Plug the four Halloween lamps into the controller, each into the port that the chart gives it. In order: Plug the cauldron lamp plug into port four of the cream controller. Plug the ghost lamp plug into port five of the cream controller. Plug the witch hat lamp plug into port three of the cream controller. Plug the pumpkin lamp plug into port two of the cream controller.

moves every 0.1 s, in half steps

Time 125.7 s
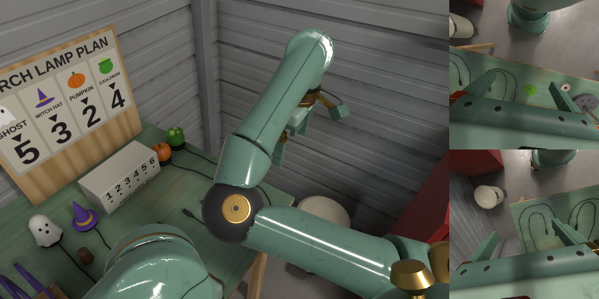C544 R537618365501600500444500417110e505594309 L490618271499600500443499418110e454561208

hold
B501498497
B504493491
R502500501 B509486482
R502502505 L502500505 B513480472
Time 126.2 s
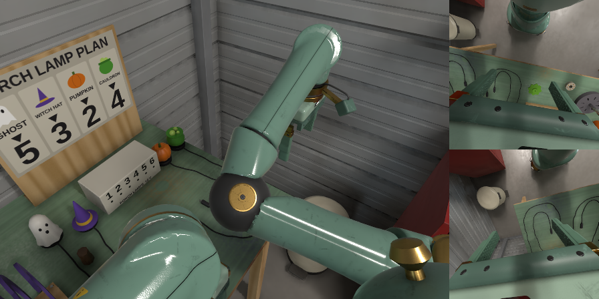C544 R541617369501600500441500419110e508594314 L491618276499600500441500419110e453561215

B516474465
B518469459
B520466455
B520465453
B520465454
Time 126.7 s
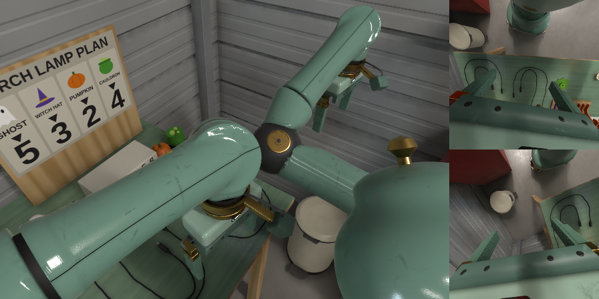C544 R569618393501600499428500430110e525594341 L504618310499600500428499431110e455561252

B520466456
B518469459
B515475466
B512480474
B509486482
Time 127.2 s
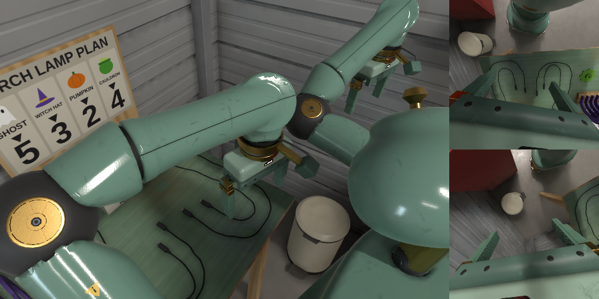C544 R592618407500600499420500440110e543594363 L517618333499600500420499441110e462561284

B504494491
hold
hold
hold
hold
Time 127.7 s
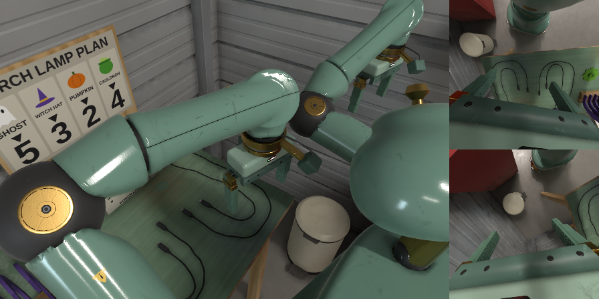C544 R594618407500600500419500441110e545594365 L518618334499600500419499441110e463561287

hold
hold
L490508504502498500460
L477522513502494502460
L459540526504490504460
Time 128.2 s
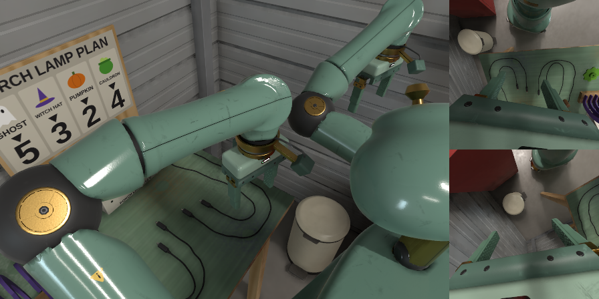C544 R594618407500600500419500441110e545594365 L516620336499600501420499440075e461562287

L442552535506486506460
L432560541506482506460
L428564543506482506487
L428566543508482506500
L430564541508482506500
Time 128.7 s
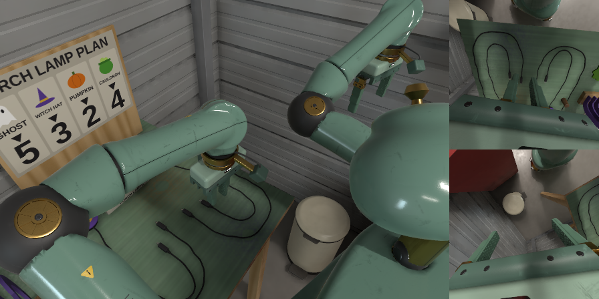C544 R594618407500600500419500441110e545594365 L498636347493600505430499428024e454573289

L430564541508482506500
L430568541508484508500
L432572539506484508500
L438574537506486506500
L446578531506492504500e483562513
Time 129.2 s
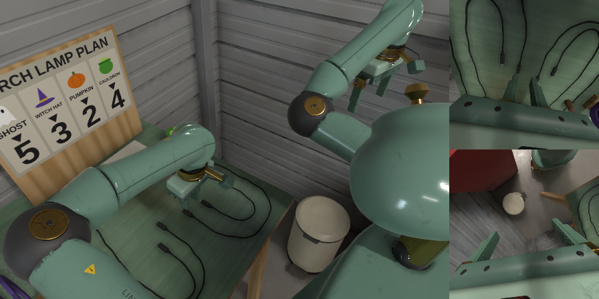C544 R594618407500600500419500441110e545594365 L480655357487599509442499419024e449585293

L459580524504496502500e484562509
L473564515e490548508
L484542509
L494518504
hold
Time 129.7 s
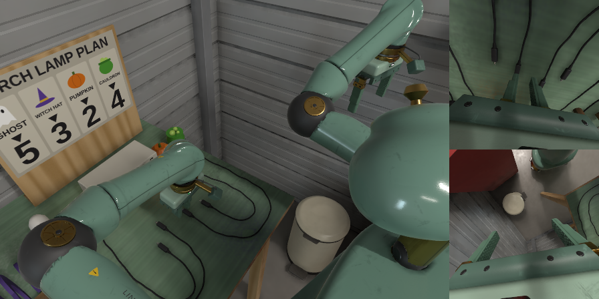C544 R594618407500600500419500441110e545594365 L473670362486599510443500418024e447596295

hold
hold
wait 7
L504506506
L508516510
L511530515500502500500
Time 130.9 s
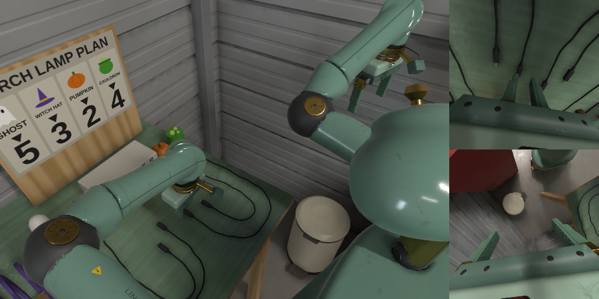C544 R594618407500600500419500441110e545594365 L474671363486599510443500418024e447598296

L509538516500504500500
L508534510
L502526502
hold
L500502498
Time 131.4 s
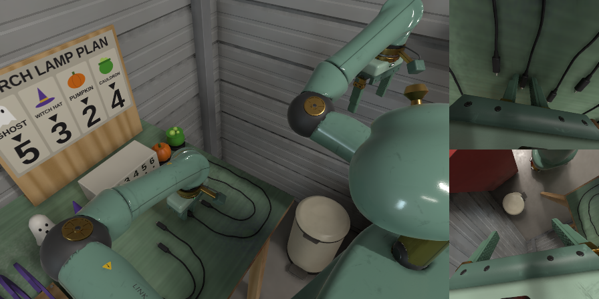C544 R594618407500600499419500441110e545594365 L475679365486599510441500419024e449603299

hold
L502500500500500500476
hold
hold
hold
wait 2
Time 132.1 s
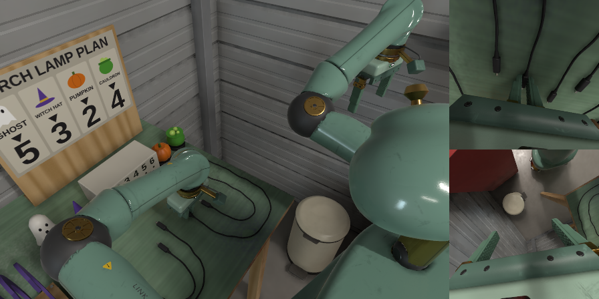C544 R594618407500600499419500441110e545594365 L475679365486599510441500419011e449603299

L498486500
L492472502
L480454509
L465444518
L445456529500498500500
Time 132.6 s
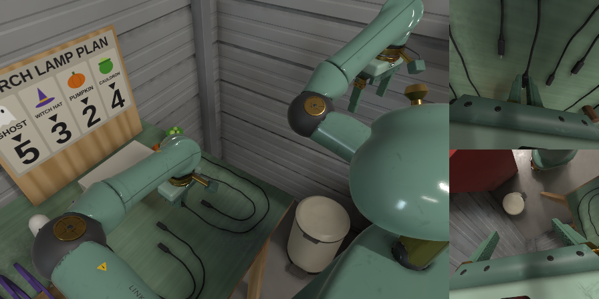C544 R594618407500600500419500441110e545594365 L470669368486599510442500419011e448599298

L428482537
L422498540
L426504539502498502500
L436506535502498502500
L448506532
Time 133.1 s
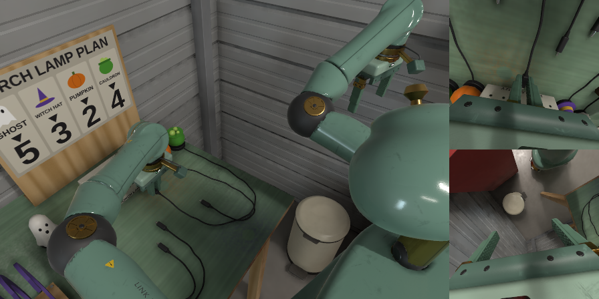C544 R594618407500600500419500441110e545594365 L450669379486599510443500418011e450603301

L461508526
L473506519
L488504509
hold
hold
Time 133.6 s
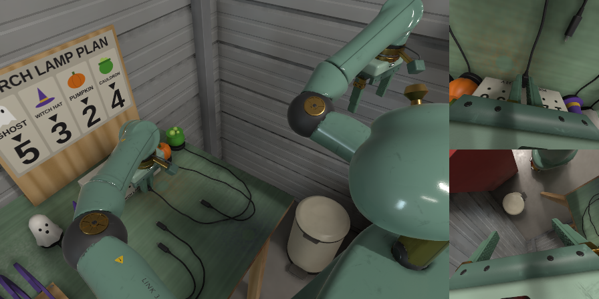C544 R594618407500600500419500441110e545594365 L445670382486598510443500418011e453607304

hold
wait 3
L494498508
L487498517
L485500519500502500500
L485500515500502500500
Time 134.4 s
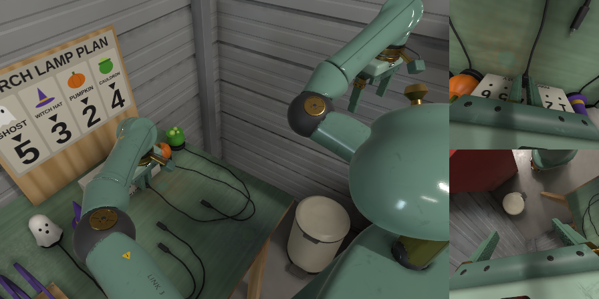C544 R594618407500600500419500441110e545594365 L443670385486599510442500418011e455608307

L485498511
L488498509500500500500
L486496509
L484496509
L486498509
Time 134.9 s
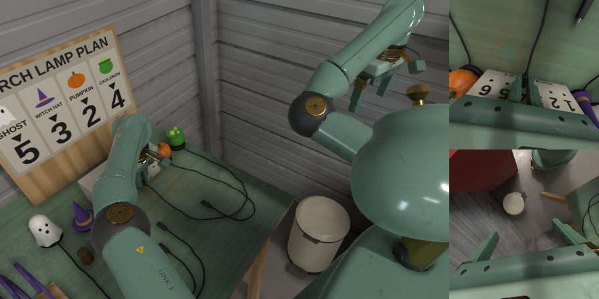C544 R594618407500600500419500441110e545594365 L440670387488599509442500418011e460611311

hold
L496496500
L502496498
L502496496
hold
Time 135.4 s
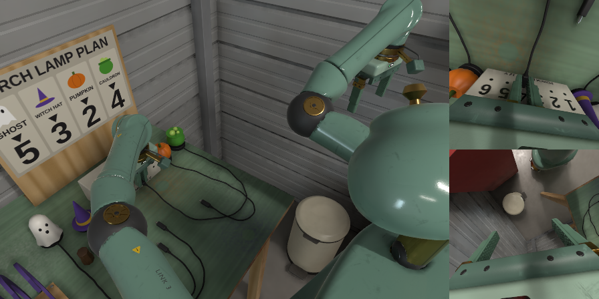C544 R593618408501600499419500441110e545594365 L440670388486599510442500418011e459610310

hold
L502496498500500500515
L502496498500500500513
hold
hold
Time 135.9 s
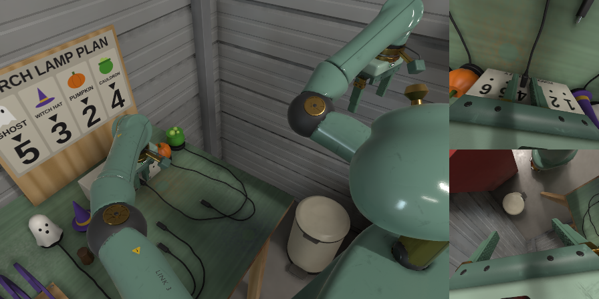C544 R594618407500600500419500441110e545594365 L441670387486599510442500418024e459610310

L500498498
L502486496
L506472494
L513464485
L519462473502500502500
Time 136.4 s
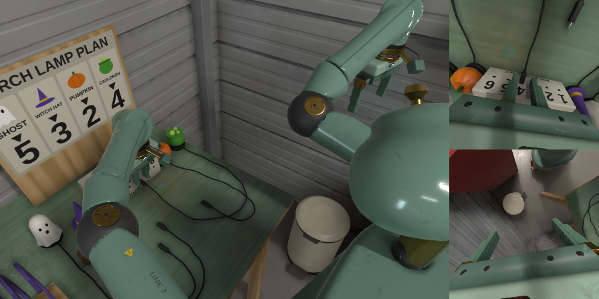C544 R594618408500600499419500441110e545594365 L442664385486598510442500418024e456607308

L528482449502500504500e454462448
L537502430502498504500
L542514418504498504500
L544516416504500504500
L544516416502500504500
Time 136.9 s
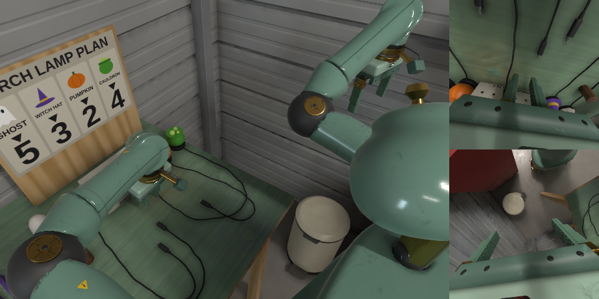C544 R594618407500600499419500441110e545594365 L453665366481597514443501418024e444599291

L542516424502498504500
L533512441
L520508463500500502500
L511504482
L504500494
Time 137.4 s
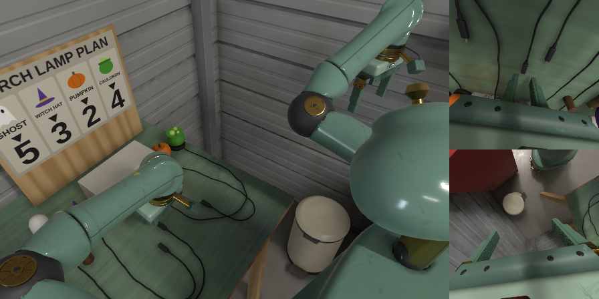C544 R594618407500600499419500441110e545594365 L459668355478596515443500418024e440597283

L500498498
hold
hold
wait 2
L502510500
L502522500500502500500
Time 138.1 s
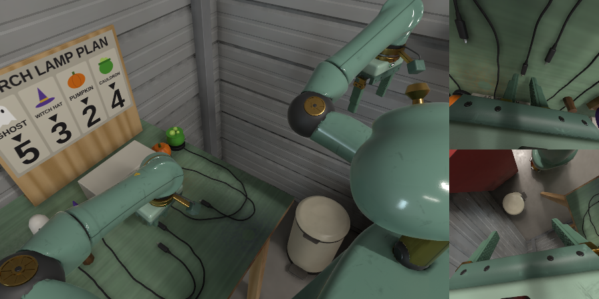C544 R594618407500600500419500441110e545594365 L459669355479597515443500418024e440597283

L500534500
L500542500500502500500
L500536500
L502524498
L502512498
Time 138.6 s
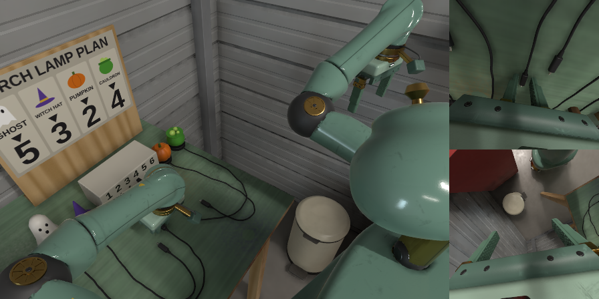C544 R594618407500600499419500441110e545594365 L459678355479597515442500419024e439603284

hold
hold
L502498500500500500476
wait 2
L500498498
hold
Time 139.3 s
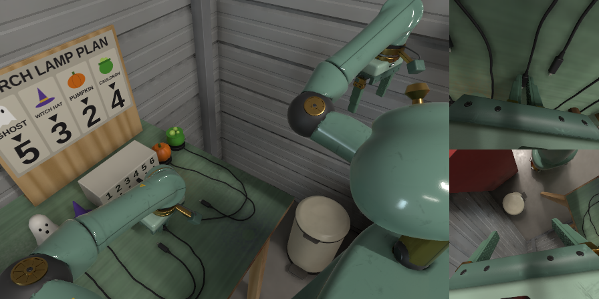C544 R594618407500600499419500441110e545594365 L459678355479597515442500419011e439603285

hold
hold
L500484504
L500464510
L501442524
L500434540
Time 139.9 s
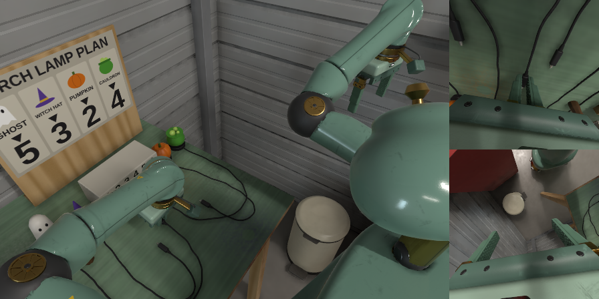C544 R594618407500600500419500441110e545594365 L459671358479597515442500419011e441599285

L499452568
L498478590
L493496600
L487504596502502500500
L476512577
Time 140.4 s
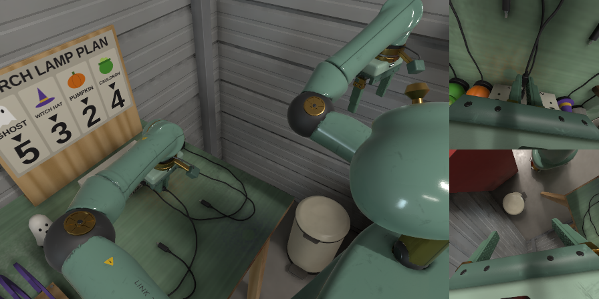C544 R594618408500600500419500441110e545594365 L457665380480597514442499419011e452601303

L467518555
L466518536
L471514523
L483508511
hold
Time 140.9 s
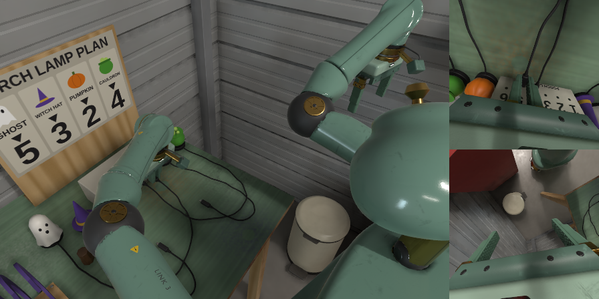C544 R594618407500600500419500441110e545594365 L450669390479597515441500419011e458608310

hold
L498498498
hold
hold
hold
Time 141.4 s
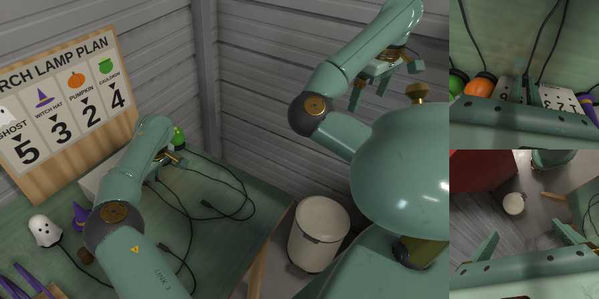C544 R594618407500600499419500441110e545594365 L449669390479597515441500419011e458608310

L496502504
L490504510500500498500
L485502511
L488500509
L488500507
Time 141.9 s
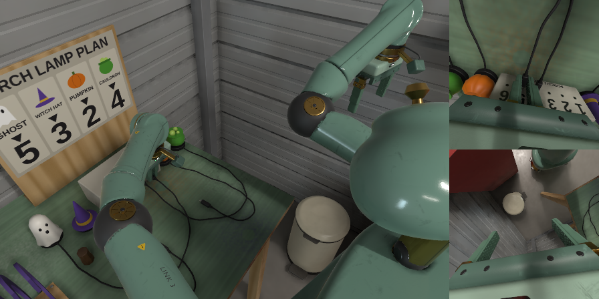C544 R594618407500600500419500441110e545594365 L447670392481597515441501419011e461610312

L486498507
L486498509
L484498509
hold
hold
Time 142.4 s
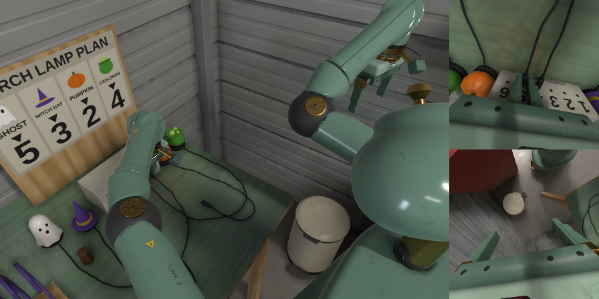C544 R594618407500600500419500441110e545594365 L445670394481597514441500419011e464611314

L496498500
L500498496
L502498496
hold
hold
L502498496498498500515
